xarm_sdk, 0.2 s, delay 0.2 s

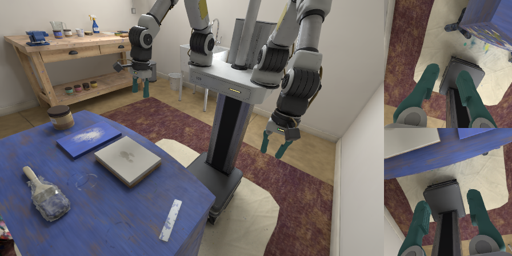R 468 -182 1053, 11 0 -99, 0 -100 0, 50. L 432 336 1032, 15 3 -99, 10 -100 -2, 24. Camera 892 350 1357, -69 -44 -57, -59 80 9
right.set_servo_cartesian([468.3, -181.6, 1053.5, 179.9, -6.3, -0.1])
right.set_gripper_position(590)
left.set_servo_cartesian([432.3, 335.7, 1032.0, -178.8, -8.5, 5.3])
left.set_gripper_position(285)

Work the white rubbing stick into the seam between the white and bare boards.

right.set_servo_cartesian([530.1, -133.9, 1010.6, 180.0, -12.0, -0.2])
left.set_servo_cartesian([512.4, 291.7, 998.0, -178.6, -16.4, 9.8])
left.set_gripper_position(137)
